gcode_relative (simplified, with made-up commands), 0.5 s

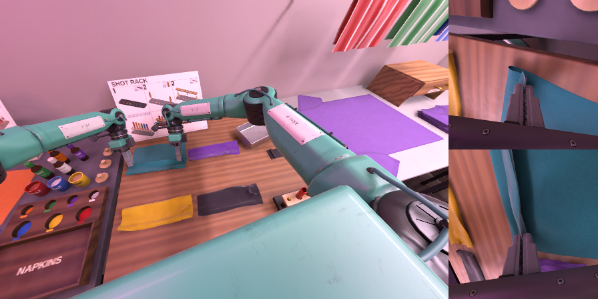R 591 28 852, -52 16 -84, 83 -16 -54, 2. L 635 239 853, -52 3 -85, 84 -16 -52, 2. Base. Camera 129 -26 1418, 60 -22 -77, -35 -94 0

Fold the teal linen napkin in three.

T1 G91 G1 X-3.2 Y0.1 Z6.4 A-1.8 B-9.6 C0.2 S49.6
T2 G91 G1 X-1.7 Y0.4 Z5.9 A-1.8 B-9.6 C0.0 S50.3
